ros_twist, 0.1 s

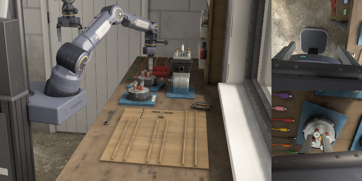R 629 -391 117, 0 0 -100, -94 -33 0, 25. L 377 -20 291, 0 0 -100, 0 -100 0, 110. Base. Camera -1390 -1011 668, 90 31 -31, 33 -94 0

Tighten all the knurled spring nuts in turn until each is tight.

right_twist: {linear: {x: -0.005, y: 0.001, z: -0.047}, angular: {x: 0.01, y: 0.02, z: 0.07}}
right_gripper: {position: 0.025}
left_twist: {linear: {x: 0.000, y: 0.000, z: 0.000}, angular: {x: 0.00, y: 0.00, z: 0.00}}
left_gripper: {position: 0.110}
cmd_vel: {linear: {x: 0.000, y: 0.000}, angular: {z: 0.00}}
